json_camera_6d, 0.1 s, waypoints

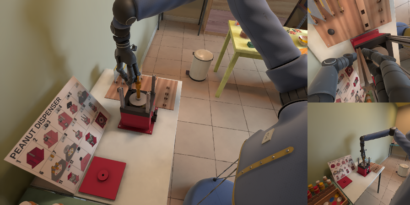R -128 -116 873, 2 71 70, 81 40 -43, 3, tips 0 -14 176, 15 16 178, -15 7 177. Base. Camera 788, 5 -67 -74
{"arm": {"position": [-0.128, -0.116, 0.873], "rotation": [0.586, -0.578, 0.567, 0.810, 0.399, -0.430], "gripper": 0.003, "thumb": [0.000, -0.014, 0.176], "index": [0.015, 0.016, 0.178], "middle": [-0.015, 0.007, 0.177]}, "base": [0.000, 0.000, 0.000]}

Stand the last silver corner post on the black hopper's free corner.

{"arm": {"position": [-0.129, -0.109, 0.880], "rotation": [0.586, -0.575, 0.572, 0.810, 0.406, -0.422], "gripper": 0.000, "thumb": [0.000, -0.007, 0.173], "index": [0.015, 0.004, 0.173], "middle": [-0.015, 0.005, 0.176]}, "base": [0.000, 0.000, -0.001]}
